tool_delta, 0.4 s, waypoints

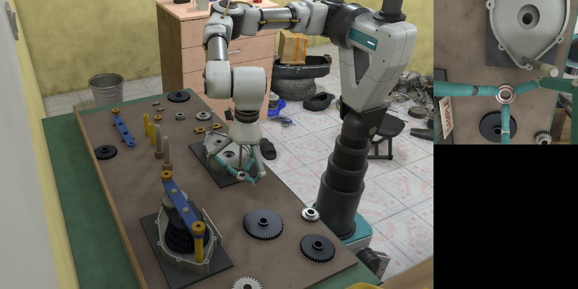R 78 661 767, 0 100 -1, 100 0 1, 27, tips 0 -18 166, 18 10 167, -19 10 167. Base. Camera 1563, 1 57 82, 100 -1 0

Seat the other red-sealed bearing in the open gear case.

R536490403500501531485t500509496i489494494m512494494
